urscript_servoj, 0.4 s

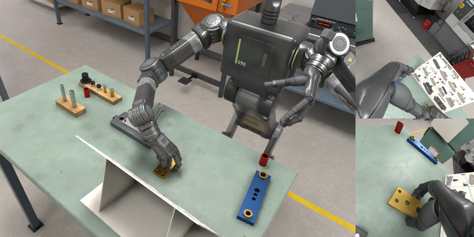R joints 62 23 -62 66 93 -74 -63, 520 -66 15, 0 0 -100, -9 100 0, 46, tips 15 18 124, 24 78 125, 6 78 125, -10 41 65, -22 40 59. L joints 69 59 -25 138 69 -103 144, 406 216 369, 57 -68 -47, -55 -73 40, 96, tips 15 12 123, 21 -106 124, 4 -106 125, -13 -107 122, -28 -104 102. Torso joints 344. Base. Camera 1087 369 816, -63 -45 -63, -61 79 5
servoj([1.0857, 0.4002, -1.0867, 1.1553, 1.6148, -1.2982, -1.1003]) # right
rq_move(134) # right
set_thumb([0.015, 0.018, 0.124]) # right
set_index([0.024, 0.078, 0.125]) # right
set_middle([0.006, 0.078, 0.125]) # right
set_ring([-0.010, 0.041, 0.065]) # right
set_little([-0.022, 0.040, 0.059]) # right
servoj([1.2054, 1.0266, -0.4328, 2.4105, 1.1991, -1.8038, 2.5190]) # left
rq_move(0) # left
set_thumb([0.015, 0.012, 0.123]) # left
set_index([0.021, -0.106, 0.124]) # left
set_middle([0.004, -0.106, 0.125]) # left
set_ring([-0.013, -0.107, 0.122]) # left
set_little([-0.028, -0.104, 0.102]) # left
set_torso([0.344])
set_base([0.000, 0.000, 0.0000])

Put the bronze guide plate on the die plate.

servoj([1.1091, 0.4386, -1.0663, 1.2266, 1.6121, -1.3115, -1.0124]) # right
rq_move(178) # right
set_thumb([0.018, 0.054, 0.113]) # right
set_index([0.022, 0.056, 0.121]) # right
set_middle([0.005, 0.058, 0.119]) # right
set_ring([-0.010, 0.041, 0.061]) # right
set_little([-0.021, 0.041, 0.055]) # right
servoj([1.2065, 1.0275, -0.4313, 2.4136, 1.2014, -1.8054, 2.5213]) # left
